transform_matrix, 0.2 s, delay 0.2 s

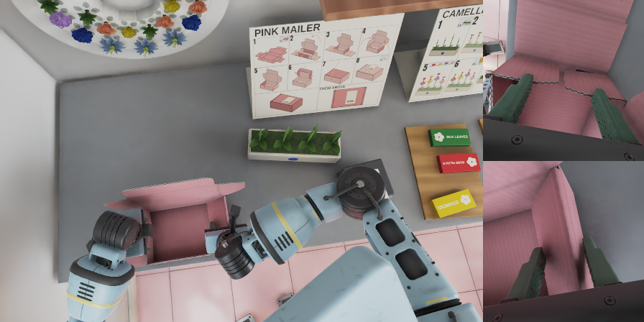R 465 9 56, 46 -1 -89, -29 -95 -14, 45. L 529 211 87, 1 -1 -100, 96 -29 1, 70. Base. Camera 369 -1 1015, 24 -12 -96, -43 -90 0
right matrix: 0.838 -0.290 0.463 0.465 -0.321 -0.947 -0.013 0.009 0.442 -0.137 -0.886 0.056; gripper: 0.045
left matrix: 0.288 0.958 0.007 0.529 0.958 -0.288 -0.011 0.211 -0.008 0.010 -1.000 0.087; gripper: 0.070
base: 0.000 0.000 0.000

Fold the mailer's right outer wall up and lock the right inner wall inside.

right matrix: 0.825 -0.289 0.486 0.464 -0.254 -0.957 -0.138 -0.003 0.505 -0.009 -0.863 0.035; gripper: 0.025
left matrix: 0.290 0.957 -0.005 0.528 0.957 -0.290 -0.009 0.211 -0.009 -0.002 -1.000 0.075; gripper: 0.071
